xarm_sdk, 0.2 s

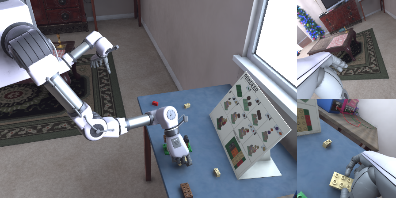R 456 -495 757, 12 -4 -99, -32 -95 0, 15, tips 15 25 108, 23 65 109, 5 44 65, -12 41 58, -27 39 53. L 520 273 865, 12 1 -99, 4 -100 0, 96, tips 15 12 123, 26 -105 124, 5 -106 125, -16 -106 122, -40 -102 103. Base. Camera -128 -1023 1664, 49 64 -59, 79 -62 -2
right.set_servo_cartesian([456.0, -494.6, 756.9, 179.9, -7.1, -18.8])
right.set_gripper_position(130)
right.move_thumb(15.4, 24.8, 108.5)
right.move_index(22.6, 65.3, 109.2)
right.move_middle(5.0, 43.7, 65.1)
right.move_ring(-11.6, 41.5, 57.9)
right.move_little(-27.4, 38.5, 52.8)
left.set_servo_cartesian([520.0, 273.0, 864.7, 180.0, -7.2, 2.4])
left.set_gripper_position(850)
left.move_thumb(15.0, 12.0, 123.1)
left.move_index(25.9, -105.4, 124.4)
left.move_middle(5.0, -106.2, 125.3)
left.move_ring(-16.1, -106.4, 121.7)
left.move_little(-39.7, -102.1, 103.2)
base.move(0.0, 0.0, 0.0)

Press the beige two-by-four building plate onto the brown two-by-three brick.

right.set_servo_cartesian([457.2, -489.5, 783.9, 179.9, -7.1, -14.8])
right.set_gripper_position(2)
right.move_thumb(16.4, 27.8, 107.3)
right.move_index(22.6, 61.5, 107.5)
right.move_middle(5.0, 44.7, 64.2)
right.move_ring(-11.6, 42.5, 56.9)
right.move_little(-27.4, 39.5, 51.8)
